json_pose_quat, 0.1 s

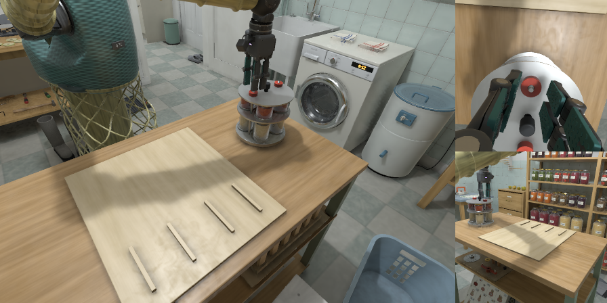R 833 37 229, 0 1 -100, -88 48 0, 36. Base. Camera 1171 -624 565, -41 64 -65, 82 57 3
{"arm": {"position": [0.833, 0.037, 0.229], "rotation": [0.001, -0.510, 0.860, 0.003], "gripper": 0.036}, "base": [0.000, 0.000, 0.000]}

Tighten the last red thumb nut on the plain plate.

{"arm": {"position": [0.833, 0.037, 0.225]}}
